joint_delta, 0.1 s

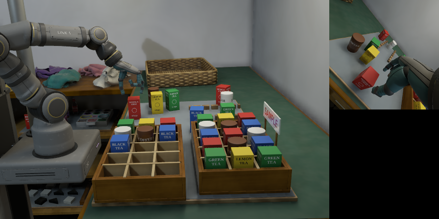R joints -50 -41 -18 139 -37 52 44, 327 87 117, 0 -1 -100, 100 8 0, 34, tips 13 8 104, 12 71 105, 5 36 62. Torso joints 382. Base. Camera 477 -1046 415, -3 95 -31, 100 2 -4

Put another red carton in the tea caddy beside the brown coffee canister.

R494524520499505482528499t500500500i500499500m500500500 B500500500
